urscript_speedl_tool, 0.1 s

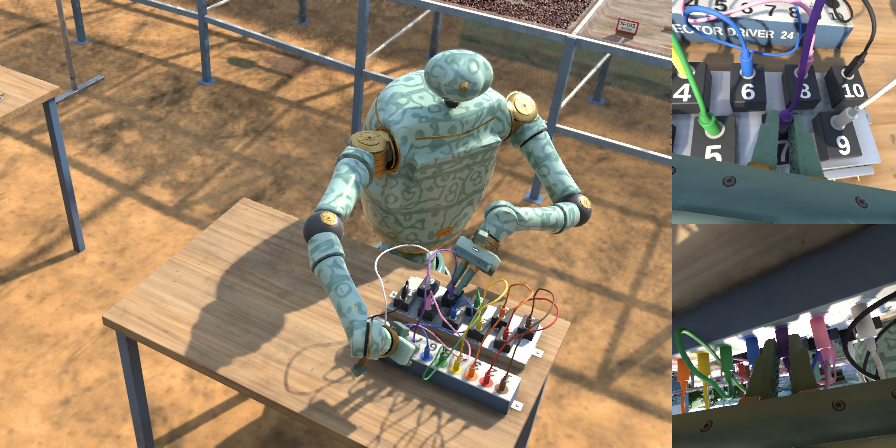R 218 1268 1220, 54 64 55, -71 0 70, 12. L 343 1269 1420, -54 64 -54, -71 0 71, 11. Base. Camera 1341, 2 61 80, 100 -4 0

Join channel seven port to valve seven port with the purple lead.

speedl(in_tool([0.000, 0.000, 0.000, 0.00, 0.00, 0.00]), a=5) # right
rq_move(194) # right
speedl(in_tool([0.000, 0.000, 0.000, 0.00, 0.00, 0.00]), a=5) # left
rq_move(152) # left
set_base([0.000, 0.000, 0.00])
